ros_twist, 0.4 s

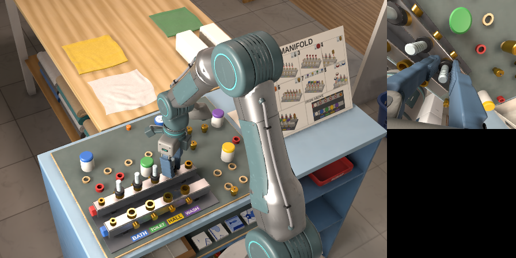R 478 11 77, -1 0 -100, 55 -83 0, 25. Base. Camera -330 502 1172, 59 -40 -70, -52 -85 5

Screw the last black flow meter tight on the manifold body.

twist: {linear: {x: -0.001, y: -0.003, z: 0.000}, angular: {x: 0.00, y: 0.00, z: 0.00}}
gripper: {position: 0.040}
cmd_vel: {linear: {x: 0.000, y: 0.000}, angular: {z: 0.000}}
